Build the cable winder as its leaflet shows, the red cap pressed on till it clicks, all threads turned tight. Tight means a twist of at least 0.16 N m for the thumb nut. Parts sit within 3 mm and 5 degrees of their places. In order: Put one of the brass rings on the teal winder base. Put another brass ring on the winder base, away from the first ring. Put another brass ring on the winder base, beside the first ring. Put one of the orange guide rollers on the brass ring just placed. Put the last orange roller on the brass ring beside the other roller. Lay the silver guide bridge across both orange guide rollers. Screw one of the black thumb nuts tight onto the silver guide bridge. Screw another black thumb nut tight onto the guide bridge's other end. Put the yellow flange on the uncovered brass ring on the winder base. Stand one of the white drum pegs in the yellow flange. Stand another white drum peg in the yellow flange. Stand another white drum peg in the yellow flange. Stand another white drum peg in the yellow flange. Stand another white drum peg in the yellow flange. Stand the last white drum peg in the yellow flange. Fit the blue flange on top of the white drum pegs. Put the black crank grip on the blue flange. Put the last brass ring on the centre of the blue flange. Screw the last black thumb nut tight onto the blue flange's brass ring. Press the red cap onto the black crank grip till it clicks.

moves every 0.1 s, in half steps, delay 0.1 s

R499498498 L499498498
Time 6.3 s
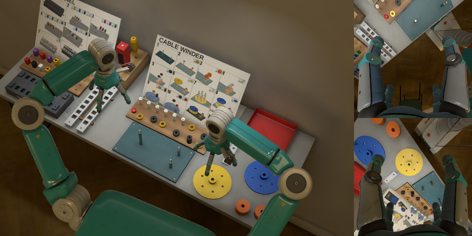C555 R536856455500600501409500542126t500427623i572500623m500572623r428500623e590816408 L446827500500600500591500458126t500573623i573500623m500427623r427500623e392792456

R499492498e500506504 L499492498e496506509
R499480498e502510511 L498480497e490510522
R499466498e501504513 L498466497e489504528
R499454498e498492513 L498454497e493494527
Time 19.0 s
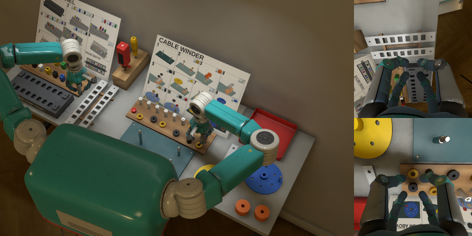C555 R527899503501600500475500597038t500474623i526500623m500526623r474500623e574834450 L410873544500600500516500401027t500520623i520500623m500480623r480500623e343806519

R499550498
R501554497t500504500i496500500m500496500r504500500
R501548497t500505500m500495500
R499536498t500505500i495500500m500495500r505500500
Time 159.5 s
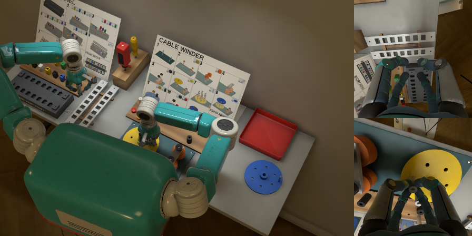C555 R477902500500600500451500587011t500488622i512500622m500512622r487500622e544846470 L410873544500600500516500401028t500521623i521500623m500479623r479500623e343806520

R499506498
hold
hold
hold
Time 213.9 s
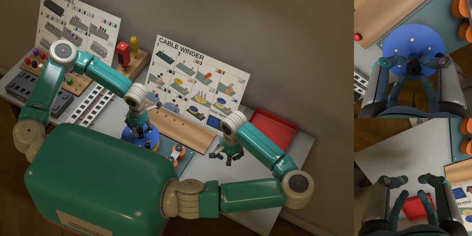C555 R550873465500600500510500600030t500478623i522500623m500522623r478500623e591819404 L468889505500600500599500489039t500526622i526500623m500474623r474500623e405812531

L499498498500380500500
L499498498501382502500e505490497
L499496498501380502500
L501496497501382502500
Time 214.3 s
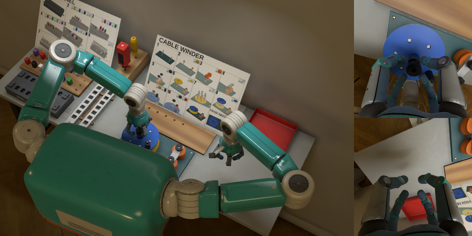C555 R550873465500600500510500600030t500478623i522500623m500522623r478500623e591819404 L468889505500600500571500571039t500526622i526500623m500474623r474500623e405810531

L499498498501380502500
L500498500500380500500
L500498500500382500500
L499496498501382502500t500497500i495500500m500504500r504500500e503484496
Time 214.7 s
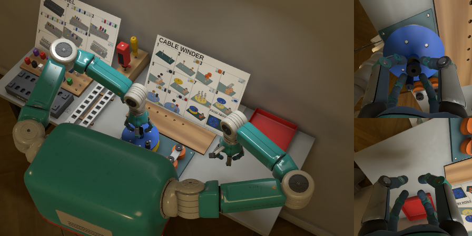C555 R550873465500600500510500600030t500478623i522500623m500522623r478500623e591819404 L468889505500600500488500599039t500526622i526500623m500474623r474500623e405810530

L499496498501382502500
L499498498500408500500t500497500
L499498498500456500500t500497500i495500500m500504500r504500500
L500498500500488500500t500497500m500504500r504500500
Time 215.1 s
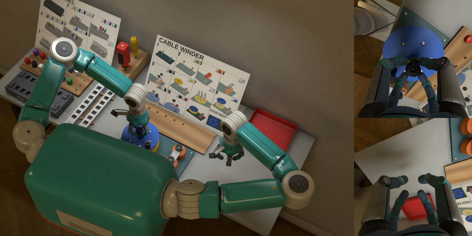C555 R550873464500600500510500600030t500478623i522500623m500522623r478500623e591819404 L468889505500600500425500566032t500523622i521500623m500477623r477500623e406807530

Lt500497500m500504500
L499496498t500497501m500504500r503500500
L499496498500508500500t500499500i496500498m500503499r503500499
L499498498500550500500t500496498i490500496m500508496r508500497
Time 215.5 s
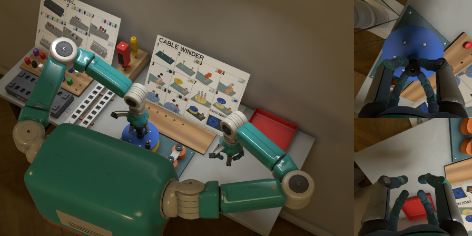C555 R550873465500600500510500600030t500478623i522500623m500522623r478500623e591819404 L468889505500600500424500565026t500519623i519500623m500480624r480500623e406807530

L499498498500594500500t500493496i485500493m500514493r513500494
L497498499500616500500t500496498i490500496m500509496r509500496
L499498498499620498500
L499496498499620498500i491500496e496502502
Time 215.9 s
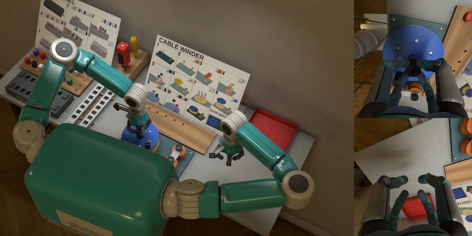C555 R550873465500600500510500600030t500478623i522500623m500522623r478500623e591819404 L468889505500600500494500600024t500518622i517500623m500481622r481500623e405810530

L497496499501620497500
L499498498502620499500
L498498496500618500500t500496498i489500495m500510496r511500495
L498498496500618500500t500495497i488500494m500511495r512500494
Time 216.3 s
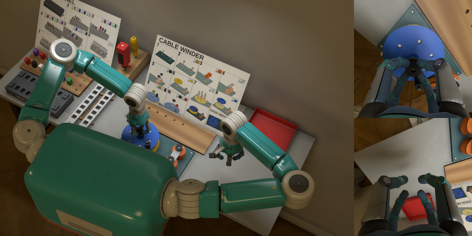C555 R550873465500600500510500600030t500478623i522500623m500522623r478500623e591819404 L468889505500600500566500575024t500519622i517500623m500481622r481500623e405811531

L496496497499620498500t500493496i486500493m500512494r513500493
L496496497499620498500t500493497r513500494
L496496497500622500500e502498499
L496496497500620500500m500511495
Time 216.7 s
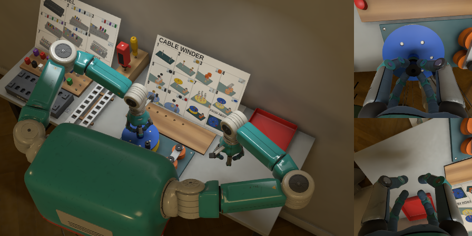C555 R550873465500600500510500600030t500478623i522500623m500522623r478500623e591819404 L468889505500600500600500496023t500519622i517500623m500482622r481500622e405812531

L496496497500620500500
L496496497499620498500
L496498497500618500500
L496496497500620500500
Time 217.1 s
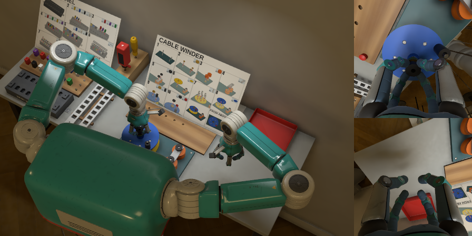C555 R550873465500600500510500600030t500478623i522500623m500522623r478500623e591819404 L468889505500600500559500419023t500519622i518500623m500482622r481500622e404814531

L495496498500620500500
L495498498500620500500e500502500
L495498498500620500500
L496496500498618501500
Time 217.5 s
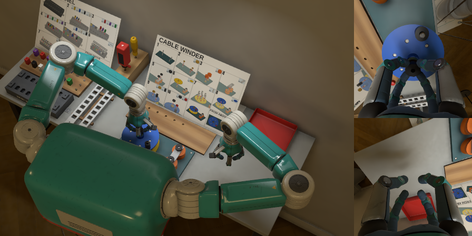C555 R550873465500600500510500600030t500478623i522500623m500522623r478500623e591819404 L468889505500600501473501404023t500518622i518500623m500482622r482500622e404815531

L496496500498618501500
L496498500500618500500
L496498500500620500500t500496498i489501495m500509496r509501496e502498499
L497496499500618500500t500499500i496500499m500503499r503500499
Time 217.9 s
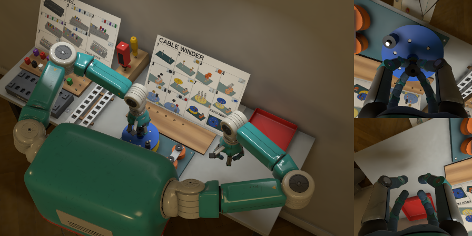C555 R550873465500600500510500600030t500478623i522500623m500522623r478500623e591819404 L468889505500600500408500460023t500518622i518500623m500481622r482500622e404815532

L497496499500612500500t500501500i501500500m500499500r499500500
L497498499499570498500t500502500i502500500m500498500r498500500
L497498499500526500500t500503500i503500500m500497500r497500500
Lt500504500i504500500m500497500r497500500
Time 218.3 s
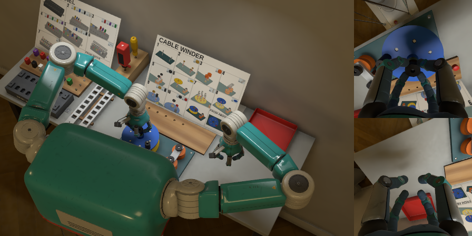C555 R550873465500600500510500600030t500478623i522500623m500522623r478500623e591819404 L468889505500600500403500524027t500520622i520500623m500479623r480500622e404816532

Lt500503500r497500500
hold
L499498498500472500500t500502500i503500500m500498500r498500500
L499498498500426500500t500502501i503500500m500498500r498500500
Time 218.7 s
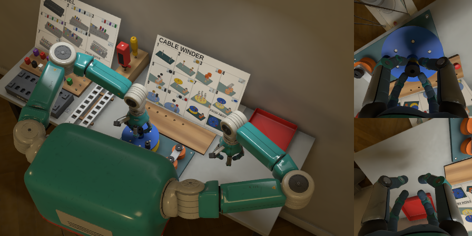C555 R550873465500600500510500600030t500478623i522500623m500522623r478500623e591819404 L468889505499600500402499522033t500523622i523500623m500476623r477500622e404816532

L500496500500392500500t500502501e504496498
L500496500500382500500t500502501r498500501
L499498498501382502500m500499500
L499498498501380502500
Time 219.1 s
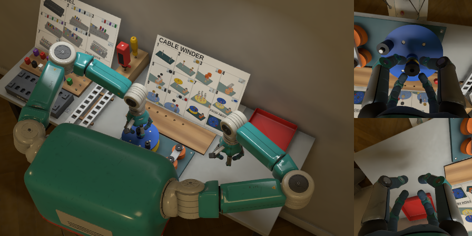C555 R550873465500600500510500600030t500478623i522500623m500522623r478500623e591819404 L468889505500600500415500447037t500525623i526500623m500475623r475500623e404815532

L499498498501380502500
L499496498502382499500e504494498
L499498498502382499500
L500498500500380500500
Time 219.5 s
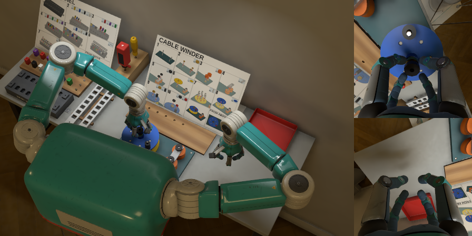C555 R550873465500600500510500600030t500478623i522500623m500522623r478500623e591819404 L468889505500600500489500401038t500526623i526500623m500474623r474500623e404814531

L500498500499380503500e502494499
L499496498501380502500
L499496498503380501500
L499496498500382500500
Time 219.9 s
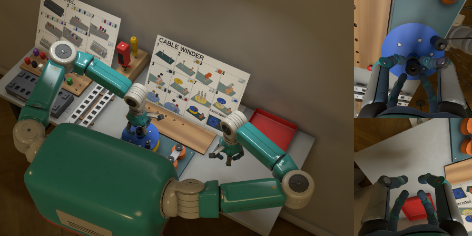C555 R550873465500600500510500600030t500478623i522500623m500522623r478500623e591819404 L468889505499600500571500429038t500526623i526500623m500474623r474500623e404813531

L499498498500380500500
L499498498501380502500e504492498
L501498497501380502500
L502498499500382500500
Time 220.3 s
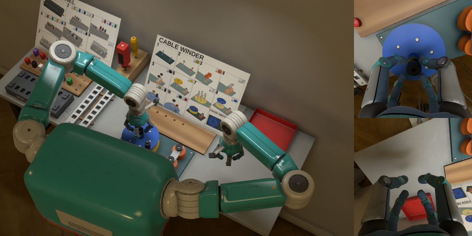C555 R550873465500600500510500600030t500478623i522500623m500522623r478500623e591819404 L468889505500600500599500512038t500526623i526500623m500474623r474500623e405812531

L500498500500382500500
L497496499501380502500e505492497
L499496498501382502500
L501496497501382502500
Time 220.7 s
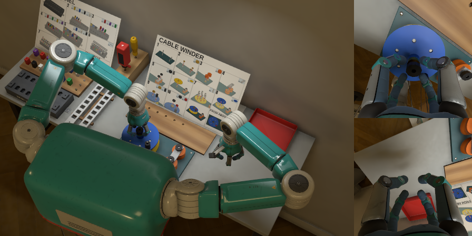C555 R550873465500600500510500600030t500478623i522500623m500522623r478500623e591819404 L468889505500600500553500585038t500526623i526500623m500474623r474500623e405811531

L499498498501380502500
L499498498501380502500e501486497
L499498498500380500500t500495500i495500500m500504500r506500500
L500496500500380500500
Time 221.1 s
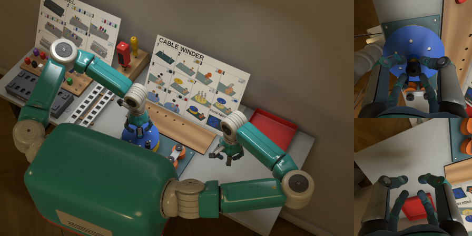C555 R550873465500600500510500600030t500478623i522500623m500522623r478500623e591820404 L468889505500600500467500594038t500526623i526500623m500474623r474500623e406809530

L500496500501408502500t500495500i495500500m500504500
L499498498501454502500t500495500i495500500m500504500r505500500
L499498498i496500500m500504500
Lt500499499i498500499m500502499r504500498
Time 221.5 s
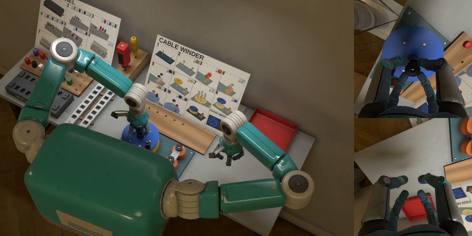C555 R550873465500600500510500600030t500478623i522500623m500522623r478500623e591819404 L468889505499600500423500564028t500520623i520500623m500479623r479500624e406808530

Lt500496498i494500497m500506497r508500496
L499498498500528500500t500495497i492500496m500508496r510500495
L499498498500574500500
L499496498499608498500t500495498i492500497m500508497r510500496
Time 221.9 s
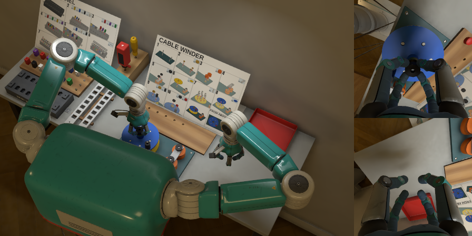C555 R550873465500600500510500600030t500478623i522500623m500522623r478500623e591819404 L468889505499600500442500582025t500518622i518500622m500480622r481500623e406809530

L499496498499618498500
L498496496499618498500e496500502
L498496496500620500500i492500496m500509496r511500495
L498498496502620499500t500493497i490500495m500510496r513500494
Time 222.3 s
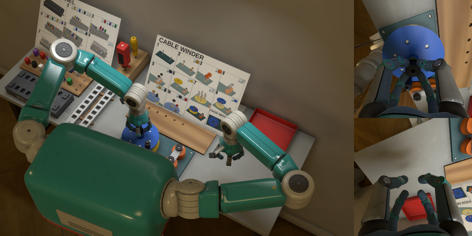C555 R550873465500600500510500600030t500478623i522500623m500522623r478500623e591819404 L468889505499600500527500596024t500518622i518500622m500481622r480500623e406810530

L496498497499618498500t500492496i489500495m500511495r514500493
L496496497499620498500i488500495m500511495r515500493
L496496497500620500500i489500495
R499496498 L496496497500620500500
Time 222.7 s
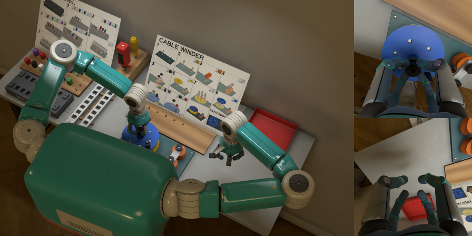C555 R550873465500600500510500600030t500478623i522500623m500522623r478500623e591819404 L468889505500600500592500538024t500518622i518500622m500481622r481500623e405812531

L496498497500618500500e498502501
L496498497500620500500
L495496498500620500500
L495496498499618498500
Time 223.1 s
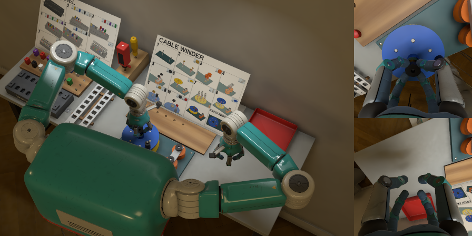C555 R550873465500600500510500600030t500478623i522500623m500522623r478500623e591819404 L468889505500600500588500452024t500518622i518500622m500481622r481500623e405813531

L495498498499618498500
L496498500500620500500e500502500
L496496500500620500500
L496496500500618500500
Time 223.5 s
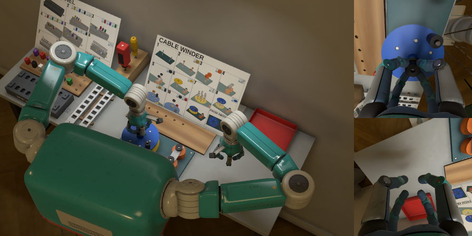C555 R550873465500600500510500600030t500478623i522500623m500522623r478500623e591819404 L468889505500600500518500402024t500518622i518500622m500481622r482500623e404814531

L496498500500620500500
L496498500500618500500
L497496499500618500500i487501494r513501494e502496499
L497496499500620500500
